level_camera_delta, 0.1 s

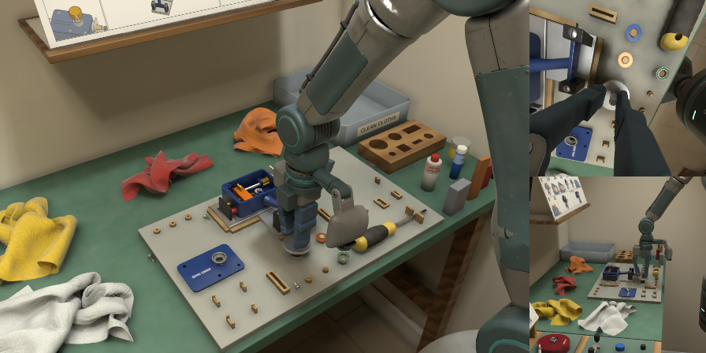R 68 639 651, 0 100 1, 57 1 -82, 20. Base. Camera 695, 0 60 80, 100 0 0

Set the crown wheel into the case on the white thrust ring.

R499500501 B500500500
